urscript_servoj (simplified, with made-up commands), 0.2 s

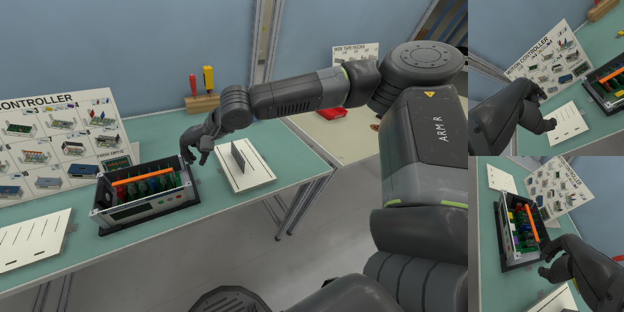R joints 120 42 -116 115 85 -39 31, 462 -70 135, 4 3 -100, 68 73 5, 15, tips 15 32 125, 24 61 125, 6 62 126, -10 40 66, -21 40 59. L joints 121 74 -86 113 85 -87 41, 439 341 272, 0 0 -100, -100 -2 0, 30, tips 15 -15 124, 15 -78 126, 6 -44 74, -10 -40 66, -22 -38 59. Torso joints 269. Base. Camera 98 -32 502, 65 -29 -70, -38 -92 2
right: servoj([2.0962, 0.7254, -2.0208, 2.0055, 1.4789, -0.6817, 0.5465])
right: rq_move(216)
right: set_thumb([0.015, 0.032, 0.125])
right: set_index([0.024, 0.061, 0.125])
right: set_middle([0.006, 0.062, 0.126])
right: set_ring([-0.010, 0.040, 0.066])
right: set_little([-0.021, 0.040, 0.059])
left: servoj([2.1039, 1.2857, -1.5032, 1.9805, 1.4807, -1.5117, 0.7118])
left: rq_move(174)
left: set_thumb([0.015, -0.015, 0.124])
left: set_index([0.015, -0.078, 0.126])
left: set_middle([0.006, -0.044, 0.074])
left: set_ring([-0.010, -0.040, 0.066])
left: set_little([-0.022, -0.038, 0.059])
set_torso([0.269])
set_base([0.000, 0.000, 0.0000])

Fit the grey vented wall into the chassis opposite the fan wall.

right: servoj([1.9745, 0.8502, -1.9177, 1.8946, 1.7869, -0.7255, -0.0495])
right: rq_move(215)
right: set_little([-0.022, 0.040, 0.058])
left: servoj([2.1014, 1.2851, -1.5049, 1.9818, 1.4784, -1.5092, 0.7133])
left: set_middle([0.006, -0.044, 0.073])
left: set_little([-0.021, -0.039, 0.059])
set_torso([0.271])
set_base([0.000, 0.000, -0.0003])
